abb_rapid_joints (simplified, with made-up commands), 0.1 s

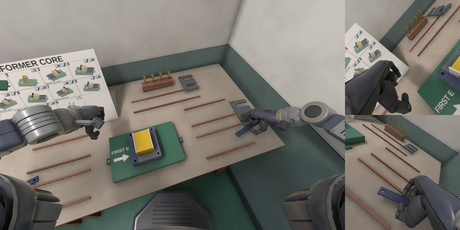R joints 87 83 -110 96 112 -42 -32, 419 -327 36, -11 18 -98, 87 49 -1, 8, tips 17 31 107, 19 62 109, 7 45 62, -10 43 56, -22 42 51. L joints 87 95 -105 132 51 -53 60, 381 269 113, 0 0 -100, -100 1 0, 27, tips 16 -18 107, 16 -77 108, 6 -44 74, -10 -40 66, -21 -39 60. Torso joints 521. Base. Head 0 55. Camera 104 -1 591, 57 0 -82, 0 -100 0
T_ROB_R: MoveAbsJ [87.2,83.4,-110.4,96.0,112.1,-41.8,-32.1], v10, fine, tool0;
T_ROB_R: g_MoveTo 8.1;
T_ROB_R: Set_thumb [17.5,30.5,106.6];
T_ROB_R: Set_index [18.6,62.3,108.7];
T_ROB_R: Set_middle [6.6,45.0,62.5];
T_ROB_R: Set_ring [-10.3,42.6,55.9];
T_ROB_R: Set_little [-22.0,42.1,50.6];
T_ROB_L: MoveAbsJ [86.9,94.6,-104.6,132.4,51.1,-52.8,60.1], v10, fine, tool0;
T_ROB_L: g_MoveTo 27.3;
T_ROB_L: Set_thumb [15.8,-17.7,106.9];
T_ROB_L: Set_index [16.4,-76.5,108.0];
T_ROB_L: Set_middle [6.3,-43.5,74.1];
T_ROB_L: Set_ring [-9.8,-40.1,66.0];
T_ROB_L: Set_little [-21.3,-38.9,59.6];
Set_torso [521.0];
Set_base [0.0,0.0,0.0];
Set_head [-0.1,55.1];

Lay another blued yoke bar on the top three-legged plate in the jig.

T_ROB_R: MoveAbsJ [80.4,82.4,-107.4,94.9,113.0,-45.6,-34.7], v300, fine, tool0;
T_ROB_R: g_MoveTo 0.0;
T_ROB_R: Set_thumb [17.7,36.8,103.2];
T_ROB_R: Set_index [18.9,54.1,104.8];
T_ROB_R: Set_middle [6.6,45.0,62.4];
T_ROB_R: Set_ring [-10.5,42.8,55.8];
T_ROB_R: Set_little [-21.6,42.1,50.5];
T_ROB_L: MoveAbsJ [86.9,94.6,-104.5,132.5,51.2,-52.8,60.1], v10, fine, tool0;
T_ROB_L: g_MoveTo 27.4;
T_ROB_L: Set_thumb [15.8,-17.6,106.9];
T_ROB_L: Set_index [16.4,-76.7,108.0];
T_ROB_L: Set_middle [6.3,-43.5,74.2];
T_ROB_L: Set_ring [-9.9,-40.1,66.1];
T_ROB_L: Set_little [-21.0,-38.9,59.7];
Set_base [0.0,0.2,0.0];
